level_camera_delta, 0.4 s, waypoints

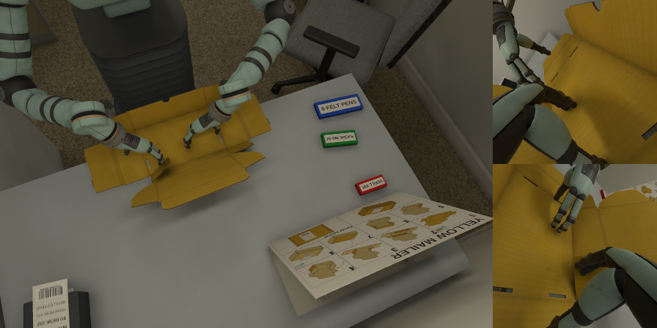R -231 919 389, -4 100 -6, 98 2 -19, 81, tips 12 -10 103, 18 89 104, 3 89 105. L -71 947 465, 2 100 -9, 91 2 42, 80, tips 14 6 103, 17 -83 106, 3 -90 105. Base. Camera 1760, 6 93 38, 100 -6 0

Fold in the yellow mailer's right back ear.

R495480491502500499500t500500500i500501500m501501500 L501509502501501498485t503500500i502509502m500501500 B500500500
